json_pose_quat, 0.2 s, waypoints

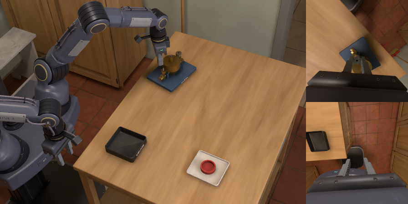R 364 -129 238, 0 0 -100, 0 -100 0, 40. L 381 526 127, 0 1 -100, -61 79 1, 24. Base. Camera 1070 -698 1408, -35 57 -74, 89 46 -6
{"right": {"position": [0.364, -0.129, 0.238], "rotation": [0.001, -1.000, 0.000, -0.001], "gripper": 0.040}, "left": {"position": [0.381, 0.526, 0.127], "rotation": [0.001, -0.324, 0.946, 0.003], "gripper": 0.024}, "base": [0.000, 0.000, 0.000]}

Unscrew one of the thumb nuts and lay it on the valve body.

{"left": {"position": [0.347, 0.524, 0.115], "rotation": [0.001, -0.091, 0.996, 0.001], "gripper": 0.000}}
